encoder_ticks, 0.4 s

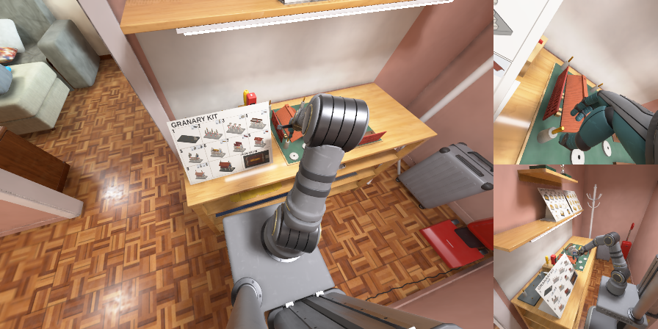R joints 27 22 0 115 12 7 -14, 486 -206 120, 0 -1 -100, 90 -43 0, 35, tips 13 16 105, 18 63 106, 3 63 105. Torso joints 578. Base. Head -15 58. Camera 6 141 716, 51 -14 -85, -26 -97 0
2359,2295,2043,3352,2190,2124,1884,35,13,16,105,18,63,106,3,63,105,578,0,0,2048,1878,2707

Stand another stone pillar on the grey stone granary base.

2413,2369,2101,3352,2192,2050,1866,35,12,16,105,18,64,105,3,64,105,578,0,0,2048,1878,2707
